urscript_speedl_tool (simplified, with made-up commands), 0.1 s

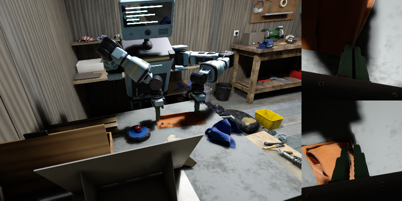R 7 527 921, 0 100 0, -19 0 98, 9. L 244 528 957, -1 100 1, -17 -1 99, 2. Base. Camera 558, -3 42 91, 100 7 0

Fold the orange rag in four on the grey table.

right: speedl(in_tool([-0.001, -0.031, -0.098, 0.00, 0.00, 0.00]), a=5)
right: rq_move(244)
left: speedl(in_tool([-0.009, -0.032, -0.098, -0.05, -0.02, 0.00]), a=5)
left: rq_move(252)
set_base([0.000, 0.000, 0.00])
